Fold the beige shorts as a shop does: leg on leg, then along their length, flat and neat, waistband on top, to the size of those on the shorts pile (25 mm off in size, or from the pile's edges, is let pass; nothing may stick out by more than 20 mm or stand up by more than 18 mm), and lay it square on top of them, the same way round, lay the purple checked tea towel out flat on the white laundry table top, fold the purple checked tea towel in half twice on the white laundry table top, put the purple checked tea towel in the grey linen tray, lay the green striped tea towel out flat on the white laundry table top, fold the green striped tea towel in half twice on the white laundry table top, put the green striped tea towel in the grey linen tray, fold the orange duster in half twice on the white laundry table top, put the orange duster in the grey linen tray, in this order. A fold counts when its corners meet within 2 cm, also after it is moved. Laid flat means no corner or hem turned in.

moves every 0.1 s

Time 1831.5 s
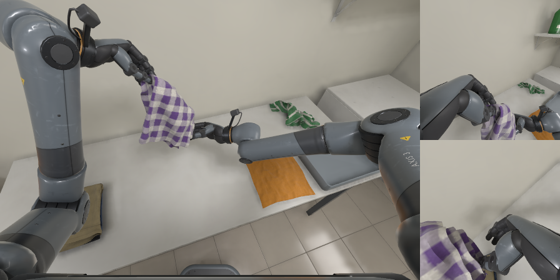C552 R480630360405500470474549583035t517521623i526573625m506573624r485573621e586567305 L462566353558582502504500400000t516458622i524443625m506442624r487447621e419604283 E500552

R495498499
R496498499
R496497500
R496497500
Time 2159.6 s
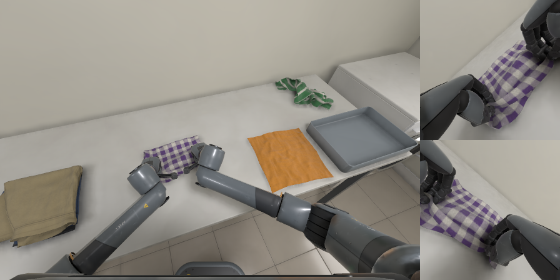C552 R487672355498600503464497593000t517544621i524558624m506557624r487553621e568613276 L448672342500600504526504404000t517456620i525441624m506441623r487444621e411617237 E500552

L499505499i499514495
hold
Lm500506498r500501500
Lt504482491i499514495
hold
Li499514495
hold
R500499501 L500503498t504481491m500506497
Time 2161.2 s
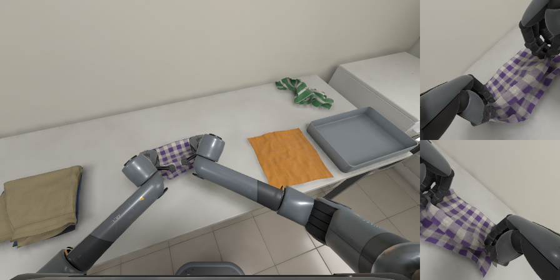C552 R487661357499600503464497593000t517544621i524558624m506557624r487553621e569611278 L447662343499600503526503403000t516456621i525442624m506442623r487446621e410616239 E500552

R500500500
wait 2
R501502499 L500502499
R501505498 L500503497
R502508496 L501505496
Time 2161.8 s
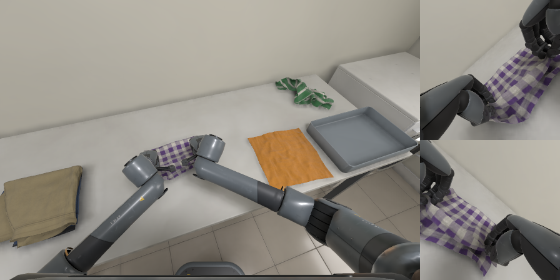C552 R487662357499600503464497593000t517544621i524558624m506557624r487553621e569611278 L447663343499600503526503403000t516456621i525442624m506442623r487446621e410616238 E500552

R502510495 L501506495
R502511495 L501508494
R501510496 L502508494
R501510497 L502509495
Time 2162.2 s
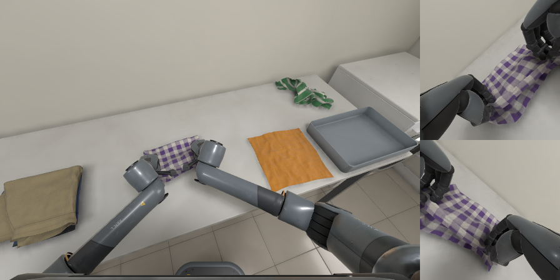C552 R487667355498600503464497593000t517544621i524558624m506557624r487553621e569613276 L448666341499600503526503403000t516456621i525442624m506442623r487446621e410616236 E500552

R502510497 L502509495
R502509497 L501508495
R501508497 L501508496
R500506498 L501507497
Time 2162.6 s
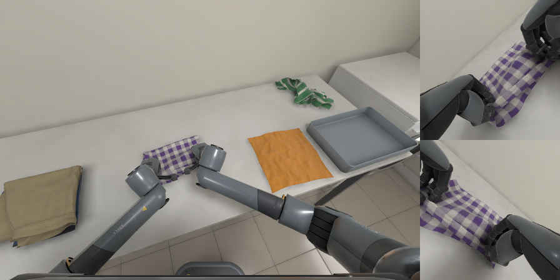C552 R488671354498600503464497593000t517544621i524558624m506557624r487553621e569614274 L448670339499600503526503403000t516456621i525442624m506442623r487446621e411617234 E500552

R500504499 L500504498
L500502499
R500501500
hold
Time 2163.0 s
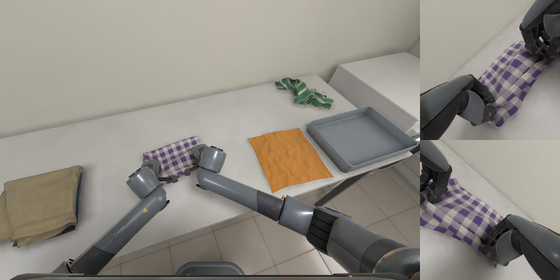C552 R488672354498600503464497593000t517544621i524558624m506557624r487553621e569614274 L449671338499600503526503403000t516456621i525442624m506442623r487446621e411617234 E500552

hold
R501501499 Lm500506498
R501501498t502512495i499490496m500496498r500502500 L501500499t503488495i499510496m500504499r500498500
R501501497t501496501i500500499m500504500r499508500 L501500498t502504500i500500499m500497500r499492501
Rt500489503i500503501m500504501 L501500497t501511503i500497501m500497501r499493500
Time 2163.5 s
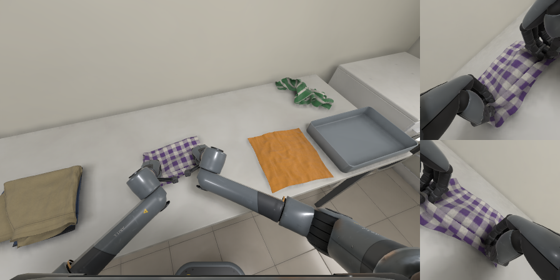C552 R488672353498600503464497593000t517543621i525558624m506558623r486558621e569614274 L449671338499600503526503404000t517458621i525442624m506440624r486442621e411617233 E500552

R501500499t500481503i501509501m500510501r499507499 Lt501518503i501490501m500491501r499492500
Rt500481502i501511501m500510501r499509500 Lt500518503i501489501m500491501r499491500
R500500500t500489500i501508500m500507500 Lt500510501i501493500m500494500
Rt500497500i500503500m500503500
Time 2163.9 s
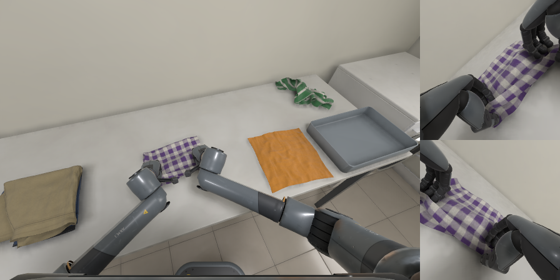C552 R489672353499600503464497593027t517525623i525568625m506568624r486567621e569614273 L449671337499600503526503403027t517475624i525432625m506432625r486432621e411617233 E500552

Lr500499500
R500499499 L500498500
R500494499 L500494499e496498501
R501488498e506496504 L501488498e495497500
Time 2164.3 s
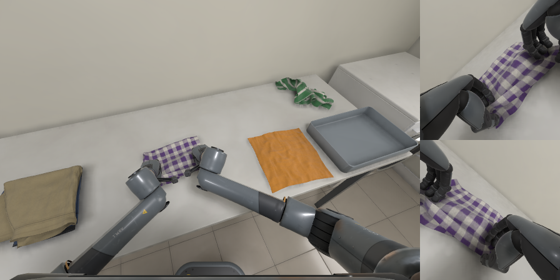C552 R488670352498600503464497593026t517526623i525568625m506568624r486568621e570614273 L449670337499600503526503404027t517475624i525432624m506432624r486432621e411616233 E500552

R501482499e506495505 L501483499e496498500
R500479500 L500479500e496498502
R498478505 L498478504
R497479508 L497479508
